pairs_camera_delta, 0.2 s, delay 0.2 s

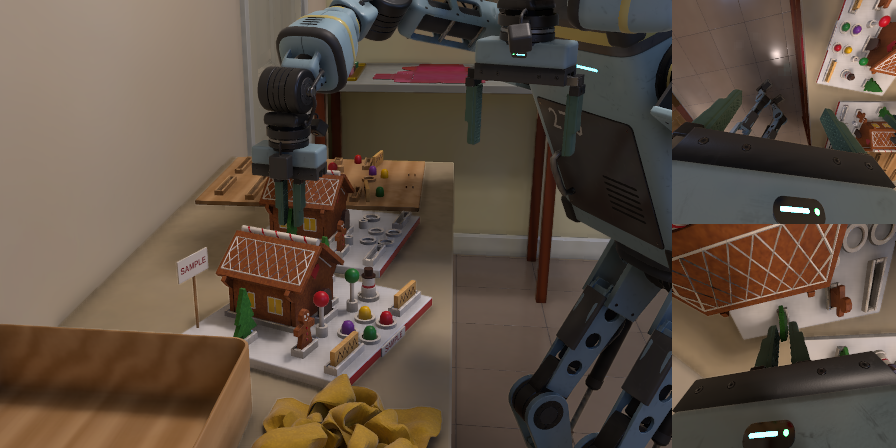R -73 -11 1288, 1 94 34, 94 10 -31, 15. L 227 -105 979, 1 94 34, -85 -17 50, 110. Base. Camera 501, -1 -94 -34

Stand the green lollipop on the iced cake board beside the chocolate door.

R: position x=+0 y=-7 z=-3 grip=+1 | base forward=+0 left=+0 turn_left=+0.0
